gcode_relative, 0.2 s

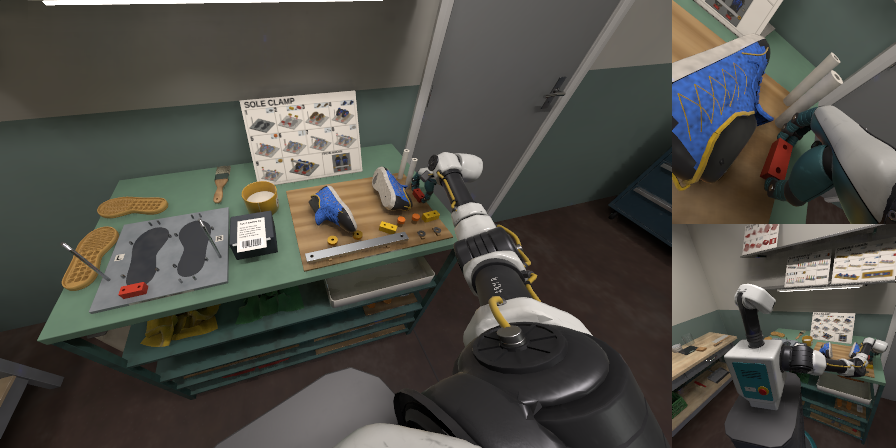R 522 -662 29, 9 -2 -100, 96 -25 9, 48, tips 15 15 124, 23 78 125, 6 78 125, -10 40 65, -21 39 59. Base. Head -30 45. Camera 79 -47 601, 59 -35 -73, -50 -87 1

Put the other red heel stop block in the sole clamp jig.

G91 G1 X0.0 Y0.0 Z0.0 A0.0 B0.0 C0.0 S32.3
M100 (thumb) 0.0 6.2 -1.1
M100 (index) -0.2 -3.7 0.0
M100 (middle) 0.0 -3.8 -1.2
M100 (ring) 0.0 0.0 -1.1
M100 (little) 0.0 1.5 -1.2
